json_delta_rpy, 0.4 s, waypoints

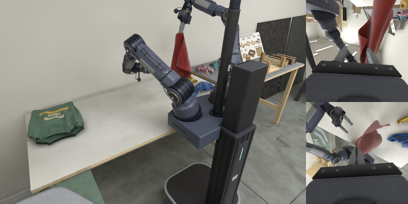R 459 -117 1335, -17 44 -88, 30 -83 -47, 3. L 450 66 1121, -42 -90 -9, 91 -42 1, 61. Base. Camera -612 787 1589, 74 -46 -50, -54 -84 -3

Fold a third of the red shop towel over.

{"right": {"position": {"x": -0.8, "y": 0.4, "z": 0.5}, "rotation": {"roll": 0.0, "pitch": 0.0, "yaw": 0.2}, "grip": 0.00}, "left": {"position": {"x": -1.1, "y": -0.5, "z": 0.1}}, "base": {"forward": 0.0, "left": -0.1, "turn_left": 0.0}}
